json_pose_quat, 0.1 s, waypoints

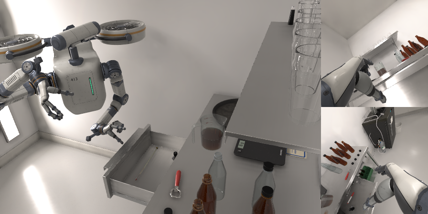R 405 -85 488, 25 79 -56, 77 -51 -38, 96, tips 15 -12 123, 21 106 124, 4 106 125, -13 107 122, -28 104 102. L 264 150 157, 74 60 -32, -26 -19 -95, 71, tips 14 12 123, 16 -105 124, 5 -44 77, -10 -40 71, -22 -38 67. Camera 1475 -11 1013, -82 27 -50, 34 94 -6
{"right": {"position": [0.405, -0.085, 0.488], "rotation": [0.358, -0.815, -0.340, -0.304], "gripper": 0.096, "thumb": [0.015, -0.012, 0.123], "index": [0.021, 0.106, 0.124], "middle": [0.004, 0.106, 0.125], "ring": [-0.013, 0.107, 0.122], "little": [-0.028, 0.104, 0.102]}, "left": {"position": [0.264, 0.150, 0.157], "rotation": [0.526, -0.732, 0.354, -0.248], "gripper": 0.071, "thumb": [0.014, 0.012, 0.123], "index": [0.016, -0.105, 0.124], "middle": [0.005, -0.044, 0.077], "ring": [-0.010, -0.040, 0.071], "little": [-0.022, -0.038, 0.067]}}

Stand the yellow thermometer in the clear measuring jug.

{"right": {"position": [0.405, -0.085, 0.489]}, "left": {"position": [0.264, 0.149, 0.161], "rotation": [0.531, -0.724, 0.364, -0.247], "gripper": 0.059, "thumb": [0.015, 0.001, 0.124], "index": [0.015, -0.097, 0.125], "middle": [0.006, -0.044, 0.075], "ring": [-0.010, -0.041, 0.066], "little": [-0.021, -0.039, 0.060]}}
